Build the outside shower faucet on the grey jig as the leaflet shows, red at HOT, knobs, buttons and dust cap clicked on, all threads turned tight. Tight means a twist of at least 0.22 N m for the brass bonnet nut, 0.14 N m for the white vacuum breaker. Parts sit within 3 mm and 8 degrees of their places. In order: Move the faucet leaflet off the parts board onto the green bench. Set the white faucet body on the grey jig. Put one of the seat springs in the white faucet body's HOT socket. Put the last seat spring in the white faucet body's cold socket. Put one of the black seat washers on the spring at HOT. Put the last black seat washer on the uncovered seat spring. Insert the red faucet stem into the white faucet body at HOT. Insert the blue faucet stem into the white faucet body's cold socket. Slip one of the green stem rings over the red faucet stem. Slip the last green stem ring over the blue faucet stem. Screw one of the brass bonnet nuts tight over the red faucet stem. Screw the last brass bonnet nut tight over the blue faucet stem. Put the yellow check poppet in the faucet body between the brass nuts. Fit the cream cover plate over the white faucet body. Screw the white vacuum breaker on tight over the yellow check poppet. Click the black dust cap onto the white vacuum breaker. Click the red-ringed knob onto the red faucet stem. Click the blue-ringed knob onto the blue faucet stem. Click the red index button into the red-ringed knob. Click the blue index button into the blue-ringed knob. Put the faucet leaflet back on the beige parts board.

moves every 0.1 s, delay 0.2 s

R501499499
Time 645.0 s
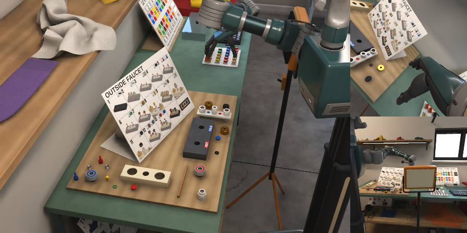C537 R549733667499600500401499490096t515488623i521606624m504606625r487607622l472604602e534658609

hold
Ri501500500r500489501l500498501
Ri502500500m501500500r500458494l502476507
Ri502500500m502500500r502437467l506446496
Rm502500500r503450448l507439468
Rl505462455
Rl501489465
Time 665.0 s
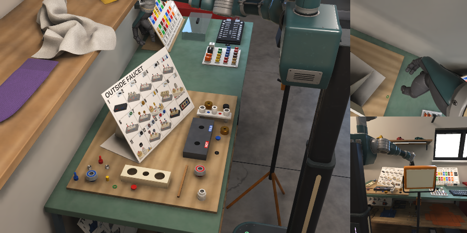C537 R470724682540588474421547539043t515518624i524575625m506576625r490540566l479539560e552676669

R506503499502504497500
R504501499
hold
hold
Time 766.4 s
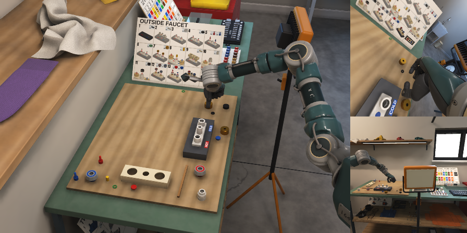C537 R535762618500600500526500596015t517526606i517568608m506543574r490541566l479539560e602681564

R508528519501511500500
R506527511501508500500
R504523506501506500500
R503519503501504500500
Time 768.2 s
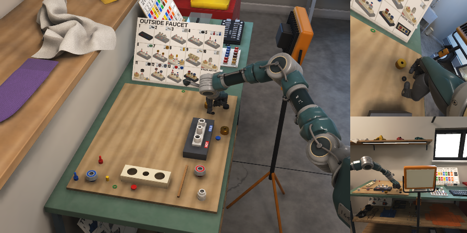C537 R539779628500600500545500589015t517526606i517568608m506543574r490541566l479539560e593692566

R501505501
R501505501
R501505500
R501506500
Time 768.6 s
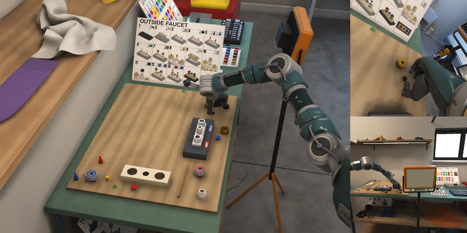C537 R540781629500600500545500589015t517526606i517568608m506543574r490541566l479539560e592693566

R501506500
R501505499
R500505499
R501505499
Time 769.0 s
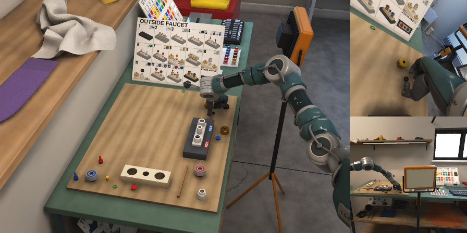C537 R540784630500600500545500589015t517526606i517568608m506543574r490541566l479539560e591694566

R501504499
R501503498
R500503498
R500503498
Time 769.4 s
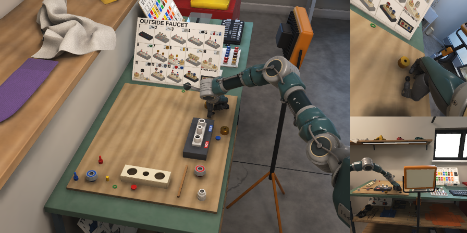C537 R540786630500600500545500589015t517526606i517568608m506543574r490541566l479539560e590695566

R500503499
R500504499
R500499499
hold
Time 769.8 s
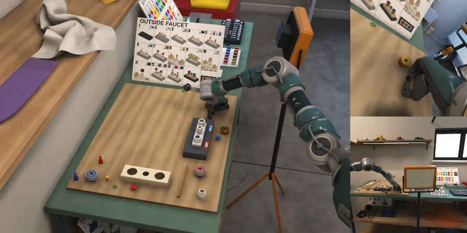C537 R540787630500600500546500589015t517526606i517568607m506543574r490541566l479539560e590695566

hold
hold
hold
hold
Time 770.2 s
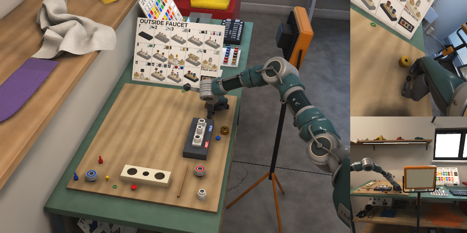C537 R540786630500600500545500589015t517526606i517568607m506543574r490541566l479539560e590695566

Rt500503500i500497500
Rt500505500i500495500
hold
Ri500495500
Rt500502500i500495500
hold
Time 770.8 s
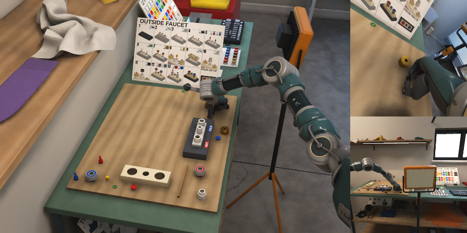C537 R540786630500600500545500589008t517530606i518563608m506543574r490541566l479539560e590695566

Rt500502500i500495500
Rt500503500i500495500
Rt500499500i500499500
Rt501502498i501498498r500500499l500500499
Rt501503498i501497497m500500497r500500497l500500497
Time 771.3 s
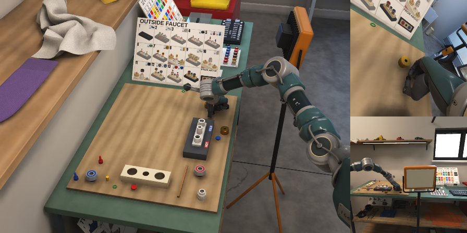C537 R540786630500600500545500589004t517532607i518559609m506543574r490541566l479539560e590695566

Rt501504498i501496498
Ri500495498m500500497r500500497l500500497
Rt500504498i501494497m500500497r500500497l501500498
Rt500505498i501493497m500500497l501501498
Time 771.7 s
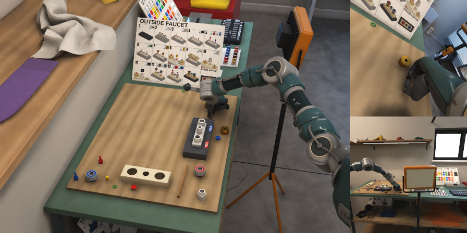C537 R540786630500600500545500589004t518533606i519559608m506543571r490540563l479539557e590695566

Rt500506498m500500497r500500497l501501498
hold
Rm500500497r500501497l500500498
hold
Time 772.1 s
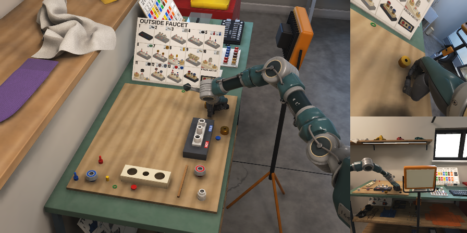C537 R540786630500600500545500589003t518533606i518559608m506543567r490540560l479540554e590695566

Rm500500497l500500498
R501494498500498500500m500501498r499501498l500501498
R501484498500494500500
R500472497500489500500
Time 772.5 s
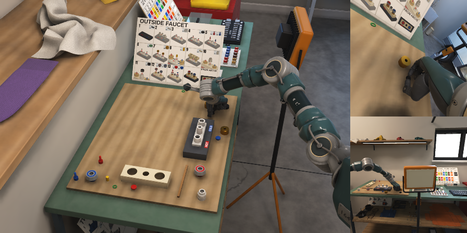C537 R540786630500600500545500589003t518533606i518559608m506544564r490541557l479540552e590695566

R499465493500484500500
R497465487500481500500
R495470482500480500500
R492476478500480500500
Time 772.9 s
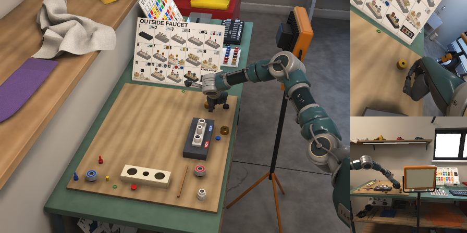C537 R539775628500600500529500596004t518533607i518559608m506544563r490542556l478541551e599686566

R491481475500480500500
R490485473500480500500
R490488471499480500500
R490491470499480499500
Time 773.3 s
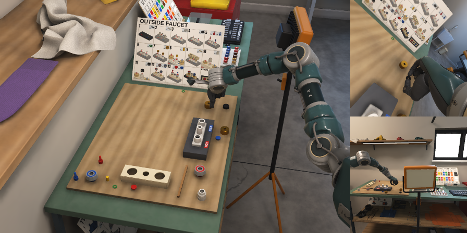C537 R536766620500600500502500600004t518533607i518559608m506544563r490542556l478541551e607679564

R489493469499480500500
R488495469500480500500
R487496467500480500500
R487501469500482500500
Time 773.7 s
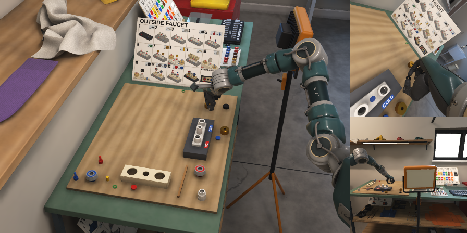C537 R532763608500600500474500596004t518533607i518559608m506544563r490542556l478541551e612676562

R489508475499485500500
R492513485499488500500
R495516494500491500500
R498512499500495500500
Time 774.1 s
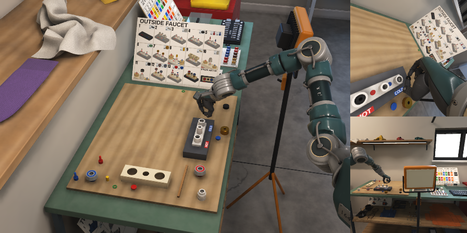C537 R527764597500600500452500588004t518533607i518559608m506544563r490542556l478541551e613676563

R499506500
hold
hold
hold
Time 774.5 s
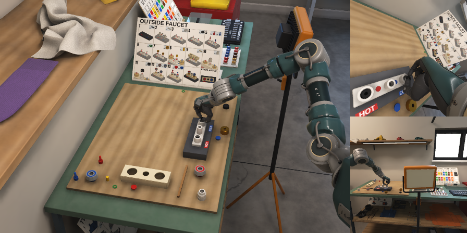C537 R526768597500600500446500584004t518533607i518559608m506544563r490542556l478541551e612678563

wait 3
R499500498
R498501498
R498503498
R499504499
R500504499
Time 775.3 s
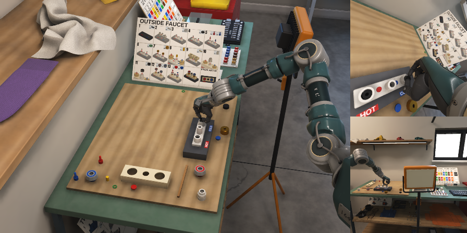C537 R526768597500600500446500584004t518533607i518559608m506544563r490542556l478541551e612678563

R500503499
R500503498
R500503498
hold
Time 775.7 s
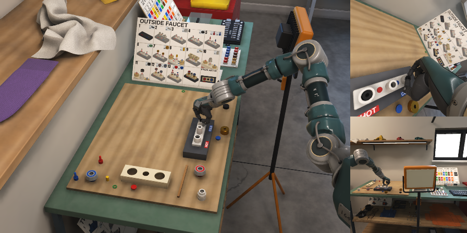C537 R525770597500600500447500584004t518533607i518559608m506544563r490542556l478541551e611679564

R500500499
hold
hold
hold
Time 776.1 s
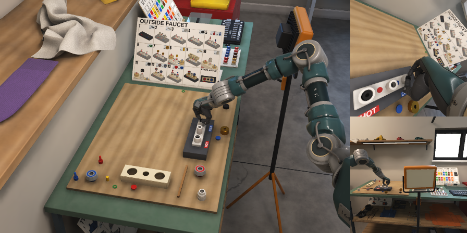C537 R525770597500600500446500584004t518533607i518558608m506544563r490542556l478541551e611679564

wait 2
Rt499505497i501495497m500501499r500501500l500501500
Rt500502499i501498499m500500499l500501500
Rt500499500i500501500m500499500r500499500l500499500
Rm500499501r500499500l500499500
Rt500497500i499502500
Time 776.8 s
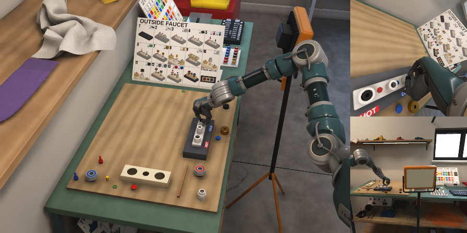C537 R525770597500600500446500584004t517533607i519559608m506545563r490543556l478542551e611679564

Rt500497501i499503500
Rt500495501i499505500
Rt500496500
R501499498i500502500
